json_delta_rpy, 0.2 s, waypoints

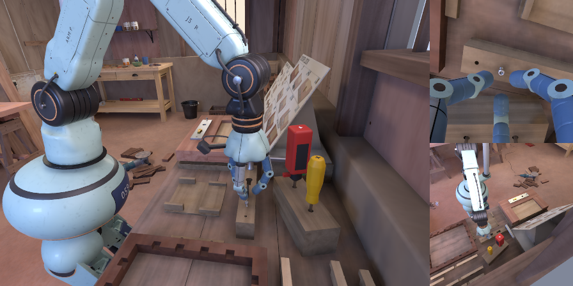R 423 -225 96, 0 1 -100, 50 87 1, 22, tips 0 -19 146, 16 9 146, -17 9 147. Base. Camera 333 -657 417, 5 91 -42, 100 -8 -6

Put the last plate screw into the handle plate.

{"arm": {"position": {"x": 0.0, "y": 0.0, "z": -7.0}, "grip": 0.16, "thumb": {"thumb_x": 0.0, "thumb_y": -0.4, "thumb_z": 0.0}, "index": {"index_x": -0.1, "index_y": 0.0, "index_z": 0.0}, "middle": {"middle_x": -0.7, "middle_y": 0.6, "middle_z": 0.2}}}
